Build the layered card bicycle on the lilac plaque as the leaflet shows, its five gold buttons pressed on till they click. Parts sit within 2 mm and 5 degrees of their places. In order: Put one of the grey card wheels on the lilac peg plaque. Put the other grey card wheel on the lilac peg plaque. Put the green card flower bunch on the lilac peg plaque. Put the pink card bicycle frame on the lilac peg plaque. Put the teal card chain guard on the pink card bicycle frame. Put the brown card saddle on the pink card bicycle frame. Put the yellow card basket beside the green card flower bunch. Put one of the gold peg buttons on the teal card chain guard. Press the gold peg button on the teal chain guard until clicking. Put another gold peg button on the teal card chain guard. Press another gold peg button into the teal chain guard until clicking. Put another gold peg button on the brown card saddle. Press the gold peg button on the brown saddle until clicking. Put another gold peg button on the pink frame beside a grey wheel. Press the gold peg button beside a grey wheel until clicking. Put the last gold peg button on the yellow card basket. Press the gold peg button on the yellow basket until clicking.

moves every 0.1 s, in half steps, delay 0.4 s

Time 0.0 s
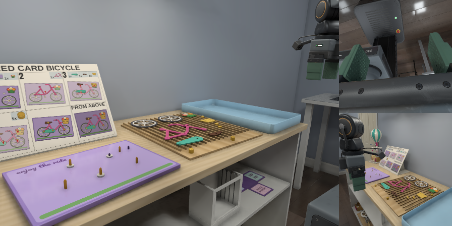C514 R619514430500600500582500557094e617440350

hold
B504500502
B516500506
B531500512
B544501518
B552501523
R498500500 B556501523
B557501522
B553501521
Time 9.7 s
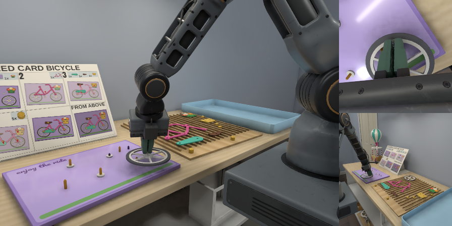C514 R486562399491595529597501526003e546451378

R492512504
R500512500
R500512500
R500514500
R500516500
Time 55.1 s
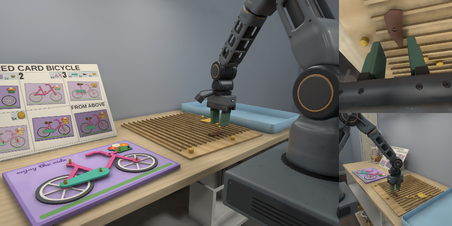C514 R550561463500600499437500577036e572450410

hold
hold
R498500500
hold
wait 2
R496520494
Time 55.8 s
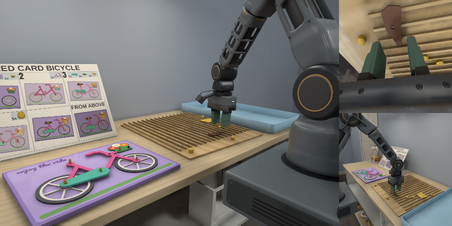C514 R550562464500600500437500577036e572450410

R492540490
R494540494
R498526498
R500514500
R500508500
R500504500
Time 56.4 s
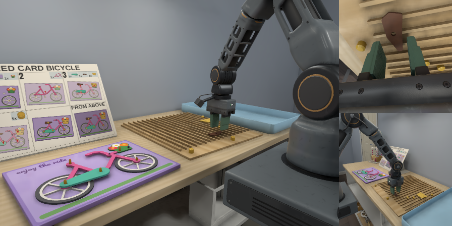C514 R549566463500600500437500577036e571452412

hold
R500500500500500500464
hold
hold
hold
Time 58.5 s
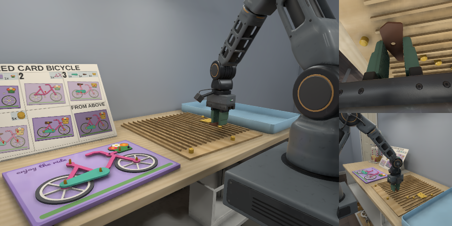C514 R549560462500600500437500577025e572450409

R415496442500498500500
R415500440
R415500440498498502500
R415500442498496502500
R413500440
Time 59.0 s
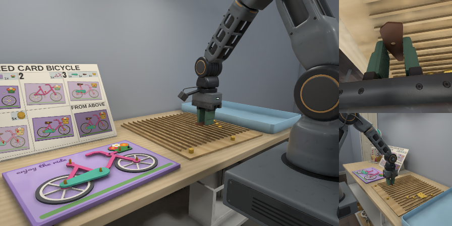C514 R534558452501600500436500577025e567448403

R415500440500498500500
R415500440500498500500
R415502440
R415502440498498502500
R413500442498496502500
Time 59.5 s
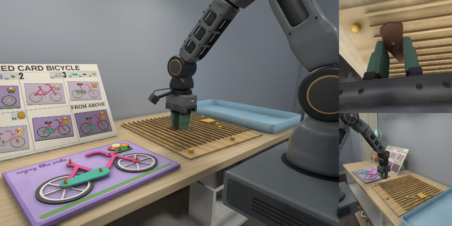C514 R509557434501600500434500575025e558449397

R415500442
R415500440500498500500
R415500440500498500500
R415500440
R415502440500498502500
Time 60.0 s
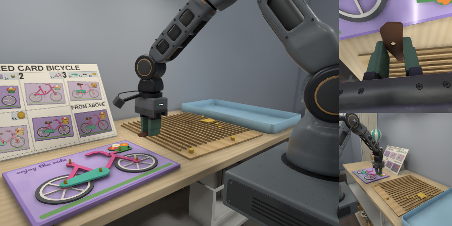C514 R488557419500600500432500573025e546454392

R415502442500496502500
R415504442
R419506442498498500500
R429508449
R444510461500498502500
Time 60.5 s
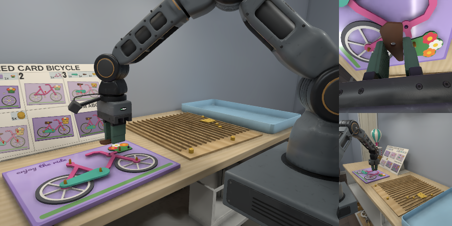C514 R462558401500600500431500572025e533462386

R469508480500498502500
R490504495
hold
hold
hold
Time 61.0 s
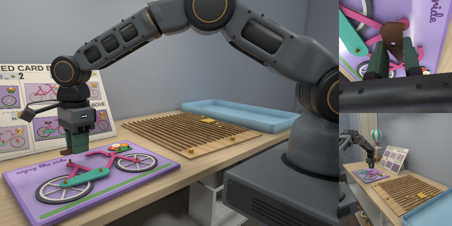C514 R443559388500600500429500571025e521476380

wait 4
R493516512
R485532521
R487530517
R496518504
R500512500
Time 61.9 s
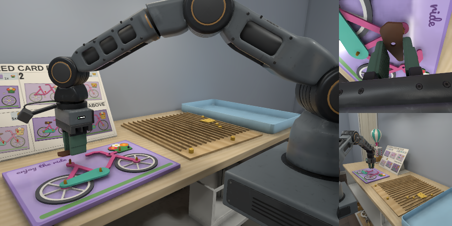C514 R443560388500600500429500571025e520478379

R500512500
R500510500
R500508500
R500508500
R500506500
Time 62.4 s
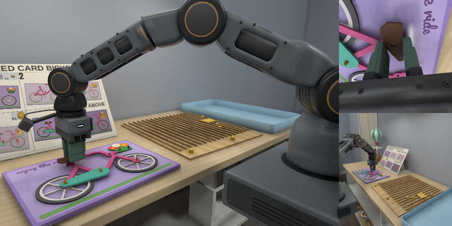C514 R440566391500600500429500571025e517483381

hold
hold
R500500500500500500510
hold
hold
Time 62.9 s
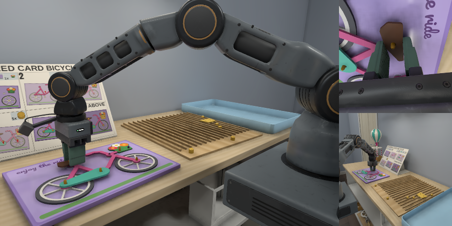C514 R440568391500600500429500571025e517484381

hold
R502496502
R508470510
R519444523500500500521
R540446544
R559466565500502500500
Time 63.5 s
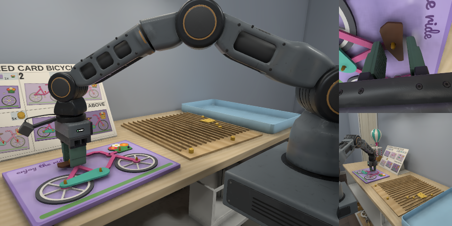C514 R440568391500600500429500571035e517484381

R568482575
R570494577500502498500
R568500577500502498500
R568500579500502500500
R570498579500502500500
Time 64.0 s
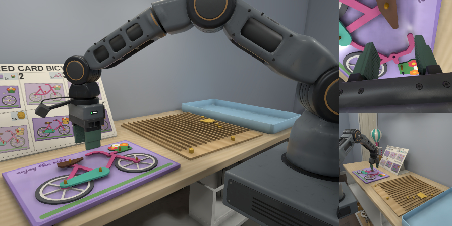C514 R447559398500600500429500571056e524473385

R570500577
R570500577502502500500
R570500577502504500500
R570500577
R570500579500502498500
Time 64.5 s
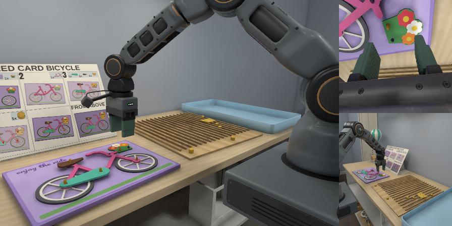C514 R468558421500600499431500572056e534464394

R568500577
R568498577500502500500
R570498579
R570500577502502500500
R570502577
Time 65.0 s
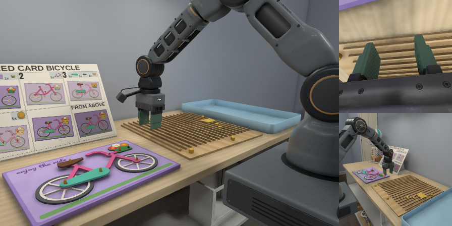C514 R487558442500600500432500574056e544460403

R570500577500502498500
R570500577500502498500
R568500577502502500500
R568500577502504500500
R570500579
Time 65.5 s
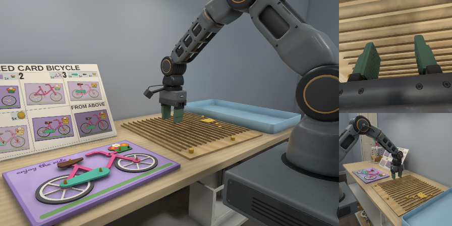C514 R506558464500600500433500575056e552460412

R570502579500502500500
R570502577
R570506577500502500500
R566512573
R557518563502502500500
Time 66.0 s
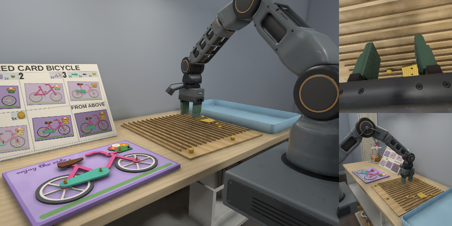C514 R525558485500600500435500576056e560464422

R547520550
R525512527
R506504508
R500500500
hold
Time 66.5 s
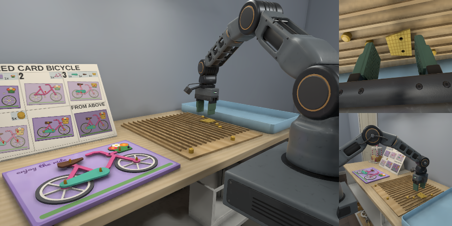C514 R544560505500600500437500577056e567473434

hold
hold
hold
R498500498
hold
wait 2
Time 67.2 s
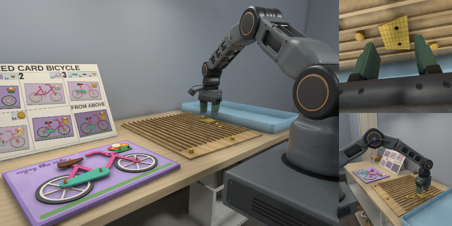C514 R547562509500600500437500577056e569475436

R500520500
R500538498
R500538498
R500524500
R500516500
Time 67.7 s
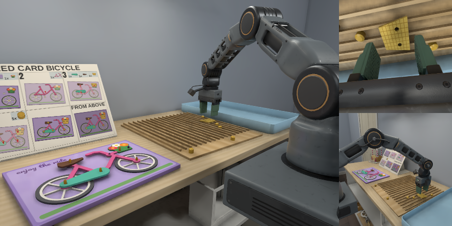C514 R547562509500600500437499577056e569475436

R500510500
hold
R500500500
R500500500500500500460
R500500500500500500460
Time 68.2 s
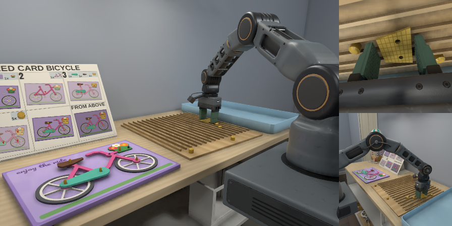C514 R547570508500600500437500577056e568479438

R500500500500500500460
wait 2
R500500500500500500460
R500500500500500500490
R500500500500500500490
R500498500500500500490
R500488500
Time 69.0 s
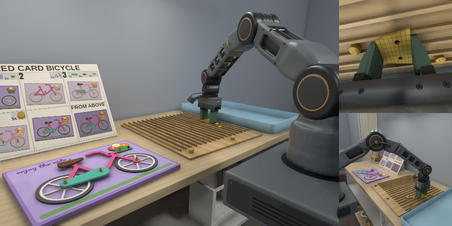C514 R547570508500600500437500577045e568479438

R500476500
R500458500
R500448500
R500462500
hold
R500500502
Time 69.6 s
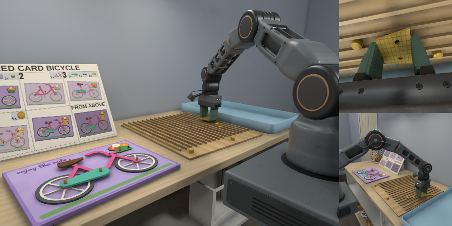C514 R547566508500600500437500577045e568477437

hold
hold
hold
hold
hold
hold
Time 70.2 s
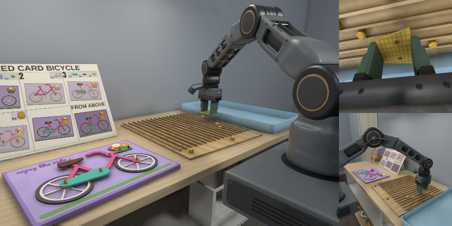C514 R547560508500600500437500577045e569474435

R479494475
R455486448
R440486429500498498500
R434492423498496500500
R432496421498496500500
R432498421
R430500419500498500500
R432500419
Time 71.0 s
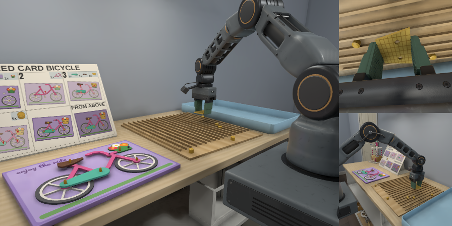C514 R537558497500600501436500577045e565468429

R432500419500496500500
R432500421
R432500419
R432500419498498502500
R430500419498496502500
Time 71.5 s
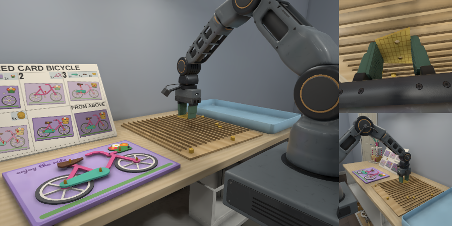C514 R518558474501600501434500575045e558461418

R432500421500496500500
R432500421500496500500
R430500419
R432500421
R432500419500498500500
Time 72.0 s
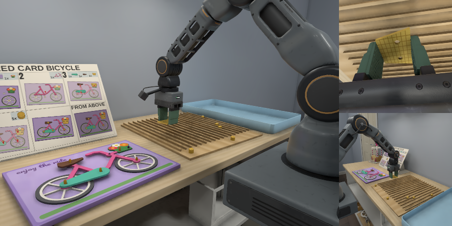C514 R499558452500600501432500573045e550458408

R432504419500496500500
R434508423
R443512433498498502500
R453514446498496502500
R472510469500498500500
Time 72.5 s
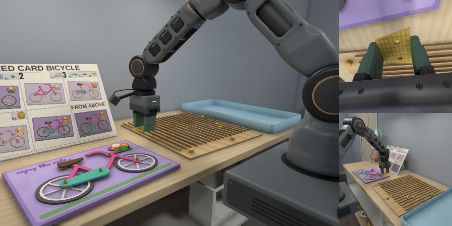C514 R480558430500600501430499572045e541459398

hold
hold
hold
R502518500
R504532500
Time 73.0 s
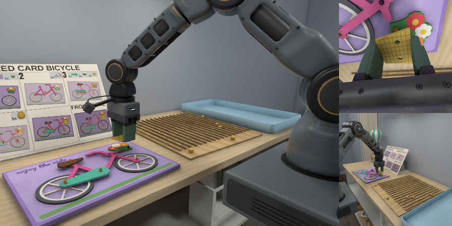C514 R468561416500600501429500570045e534464392

R504530500
R502518500
R500512500
R500512500
R500512500
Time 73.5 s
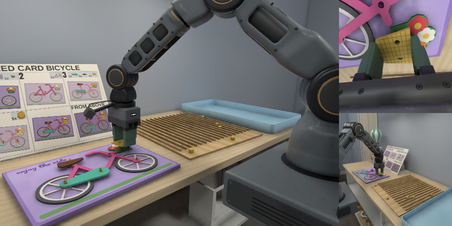C514 R468564416500600501429500570045e532465392

R500510500
R500508500
R502506500
hold
hold
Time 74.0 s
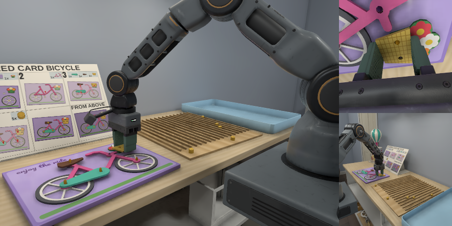C514 R468569416500600501429500570045e531467393

R500500500500500500510
hold
hold
hold
R502494500
R510470501
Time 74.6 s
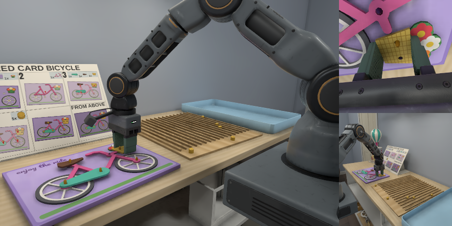C514 R468570416500600501429499570046e531468393

R524444503500500500471
R552444503
R580462504
R594480505
R596492505
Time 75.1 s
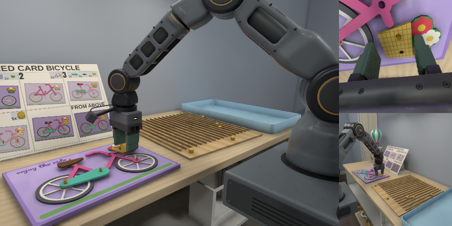C514 R470565416500600501429499570055e532466393

R596498505
R598500505498500500500
R598506505
R592512505
R580516504500500498500
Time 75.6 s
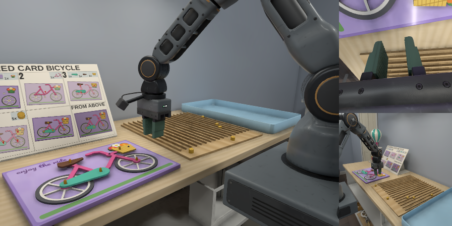C514 R493558417500600501429499570026e548452391

R564518503
R534512502
R510504501
hold
hold
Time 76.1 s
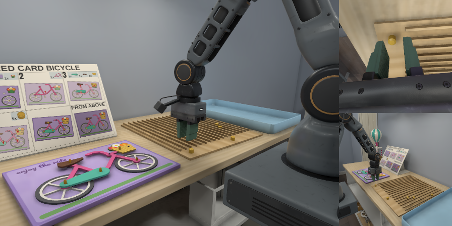C514 R516560419499600500429500570026e561445389

R498522502
R498542502
R498540500
R500524500
R500514500
R500508500
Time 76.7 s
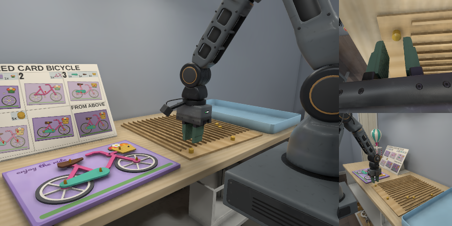C514 R520564419500600500429500570026e561446391

R500504500
hold
hold
R500500500500500500474
hold
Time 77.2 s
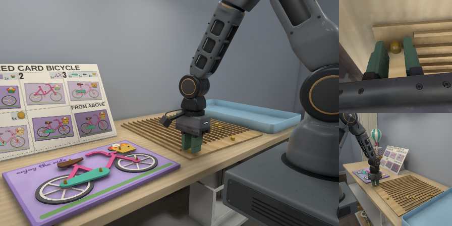C514 R520570419500600500429500570026e556449394

hold
hold
hold
hold
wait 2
R500498500
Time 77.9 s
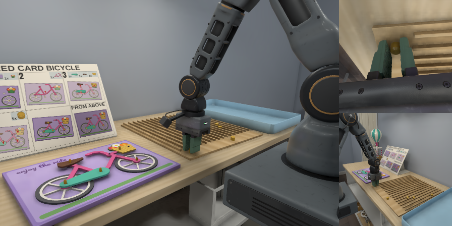C514 R520571419500600500429500570015e556449394

R500488500
R500474500
R500456500
R500448500
R500464500
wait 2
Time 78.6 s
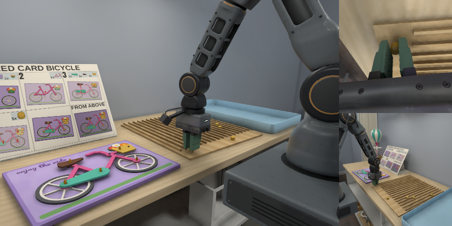C514 R520568419500600500429500570014e558448393

R500500500
R496496496
R477486483
R456476464
R437476449
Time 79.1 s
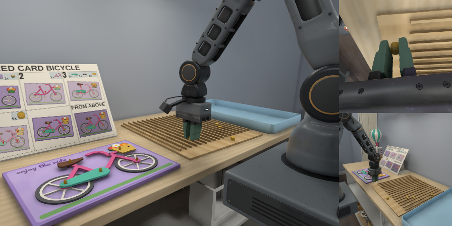C514 R520561419500600500429500570014e563445389

R427484442
R421494440
R419498438
R421500438
R421502436
